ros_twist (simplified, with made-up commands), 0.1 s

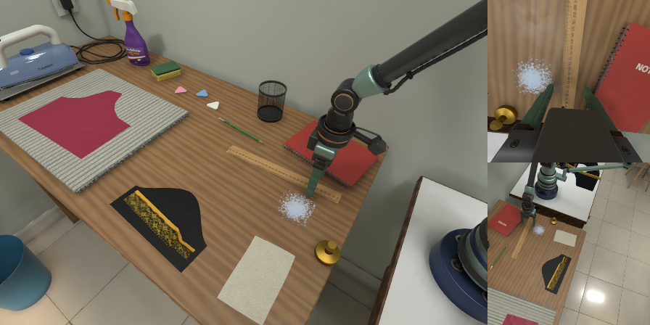R 363 15 825, 1 0 -100, 5 -100 0, 61. Camera 287 435 1304, 38 -56 -73, -82 -58 2

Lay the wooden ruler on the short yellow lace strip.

twist: {linear: {x: 0.000, y: -0.003, z: -0.038}, angular: {x: 0.00, y: 0.02, z: 0.02}}
gripper: {position: 0.061}
